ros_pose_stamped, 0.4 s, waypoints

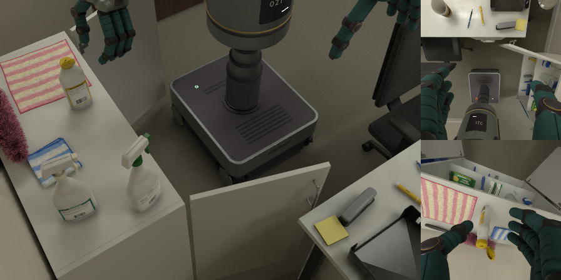R 98 -669 1074, 9 -31 -95, 95 32 -1, 91, tips 0 -61 232, 37 58 234, 0 58 234, -37 58 234. L 644 -109 1251, 0 0 -100, 0 -100 0, 202, tips 0 120 232, 37 -117 234, 0 -117 234, -37 -117 234. Camera 1177 -953 2057, -48 31 -82, 55 84 -1
right_pose: {position: {x: 0.0985, y: -0.6688, z: 1.0739}, orientation: {x: 0.573, y: 0.803, z: -0.100, w: 0.129}}
right_gripper: {position: 0.0910}
right_thumb: {thumb_x: 0.0000, thumb_y: -0.0610, thumb_z: 0.2319}
right_index: {index_x: 0.0368, index_y: 0.0585, index_z: 0.2345}
right_middle: {middle_x: 0.0000, middle_y: 0.0583, middle_z: 0.2344}
right_ring: {ring_x: -0.0368, ring_y: 0.0583, ring_z: 0.2344}
left_pose: {position: {x: 0.6437, y: -0.1090, z: 1.2510}, orientation: {x: -1.000, y: 0.000, z: 0.001, w: 0.001}}
left_gripper: {position: 0.2017}
left_thumb: {thumb_x: 0.0000, thumb_y: 0.1196, thumb_z: 0.2318}
left_index: {index_x: 0.0368, index_y: -0.1169, index_z: 0.2345}
left_middle: {middle_x: 0.0000, middle_y: -0.1169, middle_z: 0.2345}
left_ring: {ring_x: -0.0368, ring_y: -0.1169, ring_z: 0.2345}

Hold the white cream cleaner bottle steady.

right_pose: {position: {x: 0.0838, y: -0.6715, z: 1.0076}, orientation: {x: 0.635, y: 0.756, z: -0.104, w: 0.124}}
right_gripper: {position: 0.0918}
right_thumb: {thumb_x: 0.0000, thumb_y: -0.0613, thumb_z: 0.2319}
right_index: {index_x: 0.0369, index_y: 0.0589, index_z: 0.2345}
right_middle: {middle_x: 0.0000, middle_y: 0.0592, middle_z: 0.2345}
right_ring: {ring_x: -0.0369, ring_y: 0.0592, ring_z: 0.2345}
left_pose: {position: {x: 0.6438, y: -0.1097, z: 1.2508}, orientation: {x: -1.000, y: 0.000, z: 0.001, w: 0.001}}
